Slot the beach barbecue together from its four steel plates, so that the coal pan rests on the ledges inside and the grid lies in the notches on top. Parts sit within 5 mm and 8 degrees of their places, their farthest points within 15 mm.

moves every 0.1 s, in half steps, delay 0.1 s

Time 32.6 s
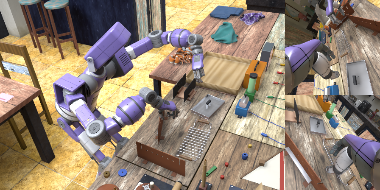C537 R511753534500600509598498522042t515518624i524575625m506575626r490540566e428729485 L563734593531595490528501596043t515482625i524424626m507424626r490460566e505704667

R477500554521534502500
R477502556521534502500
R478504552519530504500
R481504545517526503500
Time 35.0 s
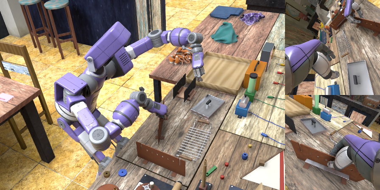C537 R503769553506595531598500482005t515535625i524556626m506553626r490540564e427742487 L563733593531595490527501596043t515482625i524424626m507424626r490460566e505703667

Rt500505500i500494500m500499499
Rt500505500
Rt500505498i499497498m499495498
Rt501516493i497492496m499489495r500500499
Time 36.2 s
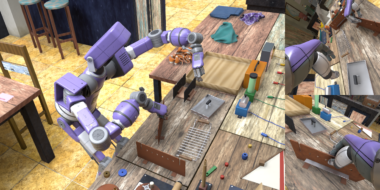C537 R503769553506595530598500481000t516539624i526551625m509552626r490538564e427742487 L563733593531595490527501596043t515482625i524424626m507424626r490460566e505703667

Rr500501507
hold
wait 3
R500498502
R500490502
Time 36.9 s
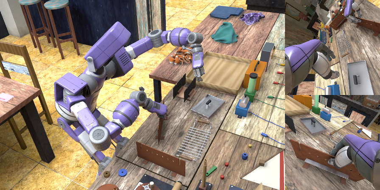C537 R503769553506595529598500481000t516540624i524552626m509552626r490538565e428741487 L563733593531595490527501596043t515482625i524424626m507424626r490460566e505703667

R500476502
R500462502
R500458500
R500458498r500500501
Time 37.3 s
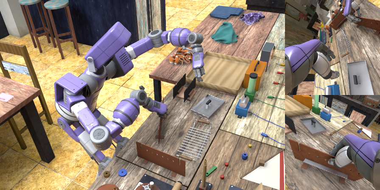C537 R503766554505595530598501481000t516540624i524552626m509553626r490539569e428740487 L563733593531595490527501596043t515482625i524424626m507424626r490460566e505703667

Rr500500499
hold
R498492500
Ri497488495
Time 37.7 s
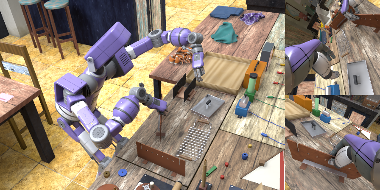C537 R503762553505595531598500482000t515540624i524552626m509553627r490539569e429738487 L563733593531595490527501596043t515482625i524424626m507424626r490460566e505703667

R500490498
R503490495500502500500
R507492492500506500500
R515494483498516498500
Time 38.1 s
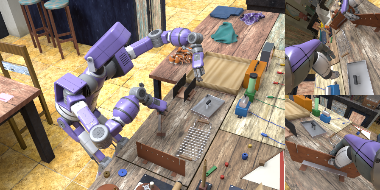C537 R503762553506595531598500481000t516540624i526551625m509553627r490539569e429738487 L563733593531595490527501596043t515482625i524424626m507424626r490460566e505703667

R523496473496526499500r500500499
R531496465492534500500
R537500462491536498500e521488512
R537504460491536498500e521490514
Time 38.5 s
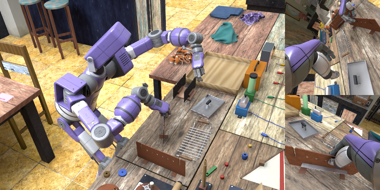C537 R508763548511596526594499465000t515540624i526550625m510554627r490540568e431738489 L563733593531595490527501596043t515482625i524424626m507424626r490460566e505703667

R533504462491536498500e521494514
R525502472494526499500e517498513
R515500483496516499500e512498510
R506498491r500500499e505498503
